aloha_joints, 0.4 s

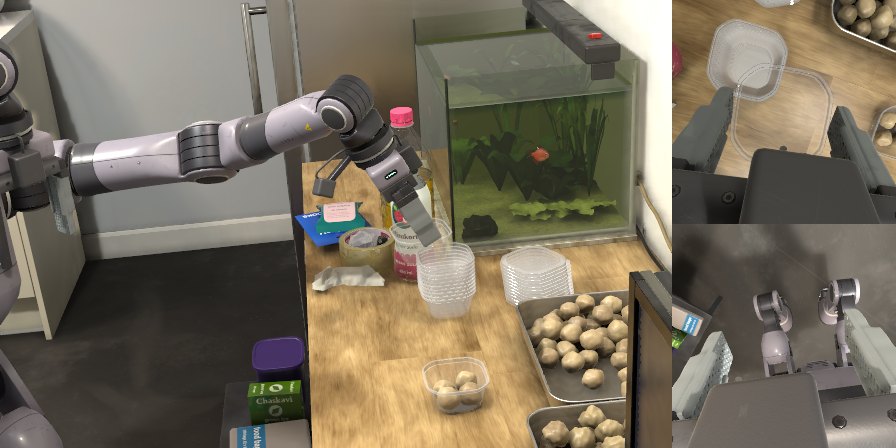R joints 137 -8 -107 57 -39 98 -119, 400 51 285, 0 0 -100, 0 -100 0, 94. L joints 93 40 -60 42 -133 96 -133, 611 527 170, 27 35 -90, 81 -59 1, 79. Torso joints 199. Camera 1448 -483 748, -65 65 -40, 73 67 -9
[1.629, 0.698, -1.047, 0.741, -2.321, 1.670, -2.315, 0.84, 2.389, -0.137, -1.871, 1.001, -0.681, 1.710, -2.068, 1.00, 0.199]

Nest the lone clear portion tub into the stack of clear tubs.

[1.647, 0.734, -1.048, 0.576, -2.287, 1.538, -2.562, 0.83, 2.388, -0.137, -1.871, 1.001, -0.682, 1.711, -2.069, 1.00, 0.199]
